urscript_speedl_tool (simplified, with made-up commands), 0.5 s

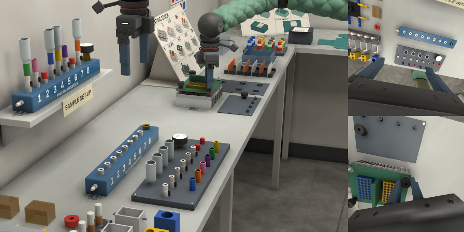R 125 586 1971, 0 100 0, 12 0 -99, 24. L -91 349 1339, 0 100 0, 31 0 95, 110. Base. Camera 678, 0 34 94, 100 0 0

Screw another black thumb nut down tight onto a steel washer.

right: speedl(in_tool([0.000, 0.000, 0.000, 0.00, 0.00, 2.06]), a=5)
right: rq_move(220)
left: speedl(in_tool([0.000, 0.000, 0.000, 0.00, 0.00, 0.00]), a=5)
left: rq_move(0)
set_base([0.000, 0.000, 0.000])
